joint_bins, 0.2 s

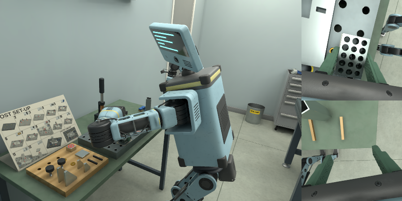R joints 110 93 -76 127 95 -94 27, 349 -432 207, 13 2 -99, 14 -99 0, 81. L joints 95 49 -91 122 81 -65 -20, 391 129 42, -1 -34 -94, -100 3 0, 50. Torso joints 456. Base. Camera -217 1086 719, 40 -85 -35, -89 -45 6

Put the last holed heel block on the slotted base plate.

128 128 128 128 128 128 128 188 127 129 127 129 127 129 128 92 128 128 128 128
